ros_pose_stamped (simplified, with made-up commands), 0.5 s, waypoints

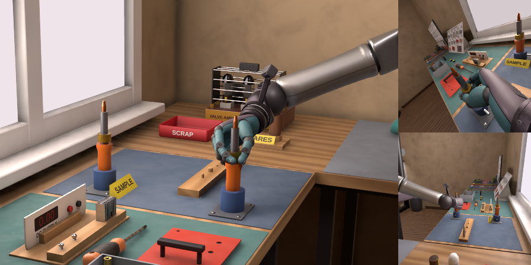R 490 214 109, -74 51 -45, 57 82 0, 0, tips 17 44 122, 17 62 123, 6 48 67, -10 40 62, -21 39 55. Camera -308 1147 471, 68 -69 -25, -71 -70 2
pose: {position: {x: 0.4896, y: 0.2136, z: 0.1089}, orientation: {x: -0.252, y: -0.813, z: -0.156, w: 0.501}}
gripper: {position: 0.0000}
thumb: {thumb_x: 0.0171, thumb_y: 0.0441, thumb_z: 0.1224}
index: {index_x: 0.0170, index_y: 0.0622, index_z: 0.1234}
middle: {middle_x: 0.0061, middle_y: 0.0481, middle_z: 0.0672}
ring: {ring_x: -0.0096, ring_y: 0.0400, ring_z: 0.0615}
little: {little_x: -0.0206, little_y: 0.0392, little_z: 0.0554}

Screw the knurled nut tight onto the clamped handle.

pose: {position: {x: 0.4805, y: 0.2036, z: 0.1070}, orientation: {x: -0.142, y: -0.841, z: -0.088, w: 0.515}}
thumb: {thumb_x: 0.0223, thumb_y: 0.0829, thumb_z: 0.0966}
index: {index_x: 0.0237, index_y: 0.0226, index_z: 0.1006}
middle: {middle_x: 0.0061, middle_y: 0.0481, middle_z: 0.0665}
ring: {ring_x: -0.0095, ring_y: 0.0408, ring_z: 0.0576}
little: {little_x: -0.0207, little_y: 0.0397, little_z: 0.0525}
